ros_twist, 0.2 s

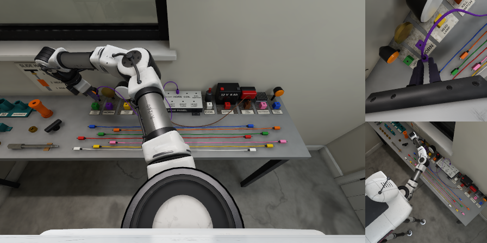R 746 419 936, 18 -13 -97, -60 -80 -1, 13. Base. Head 0 55. Camera 242 0 1449, 57 0 -82, 0 -100 0

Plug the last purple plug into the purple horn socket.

twist: {linear: {x: 0.045, y: -0.002, z: -0.023}, angular: {x: -0.48, y: -0.77, z: 0.79}}
gripper: {position: 0.000}
cmd_vel: {linear: {x: 0.000, y: 0.000}, angular: {z: 0.00}}
head: {pan: 0.00, tilt: 0.00}
